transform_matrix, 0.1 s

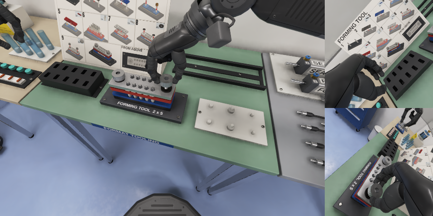R 452 -7 121, -1 0 -100, 20 98 0, 28, tips 15 21 124, 24 64 125, 6 64 125, -10 42 56, -22 42 51. L 530 393 181, 7 -4 -100, -84 53 -8, 18, tips 15 -30 125, 24 -63 126, 6 -63 125, -10 -40 66, -21 -39 60. Camera 160 2 396, 58 0 -82, 0 -100 0
right matrix: -0.981 0.196 -0.007 0.452 0.196 0.981 -0.002 -0.007 0.006 -0.004 -1.000 0.121; gripper: 0.028; thumb: 0.015 0.021 0.124; index: 0.024 0.064 0.125; middle: 0.006 0.064 0.125; ring: -0.010 0.042 0.056; little: -0.022 0.042 0.051
left matrix: -0.533 -0.843 0.068 0.530 -0.846 0.532 -0.040 0.393 -0.002 -0.079 -0.997 0.181; gripper: 0.018; thumb: 0.015 -0.030 0.125; index: 0.024 -0.063 0.126; middle: 0.006 -0.063 0.125; ring: -0.010 -0.040 0.066; little: -0.021 -0.039 0.060

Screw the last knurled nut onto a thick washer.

right matrix: -0.981 0.196 -0.006 0.452 0.196 0.981 -0.002 -0.007 0.006 -0.003 -1.000 0.116; gripper: 0.013; thumb: 0.017 0.037 0.121; index: 0.023 0.056 0.123; middle: 0.006 0.056 0.122; ring: -0.011 0.042 0.056; little: -0.021 0.041 0.052
left matrix: -0.533 -0.843 0.068 0.530 -0.846 0.532 -0.040 0.392 -0.003 -0.078 -0.997 0.181; thumb: 0.015 -0.030 0.124; middle: 0.007 -0.064 0.125
